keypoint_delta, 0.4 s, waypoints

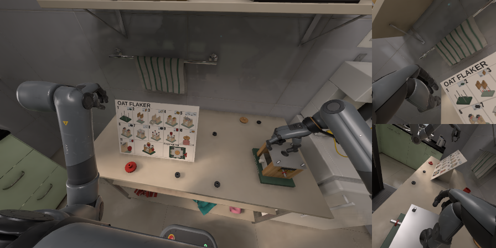R 404 487 305, 0 99 -16, -95 5 30, 37, tips 17 10 113, 27 82 115, 6 44 75, -13 40 66. L -345 333 429, -5 94 34, 9 34 -94, 14, tips 16 -31 123, 25 -62 124, 6 -62 124, -13 -40 66. Base. Camera 649, 0 73 68, 100 0 0

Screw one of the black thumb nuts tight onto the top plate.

R500462500504500499496500502t500500500i500500500m500500500r500500500 L500500500500501495499498504t500501500i500500500m500500500r500500500 B500500500
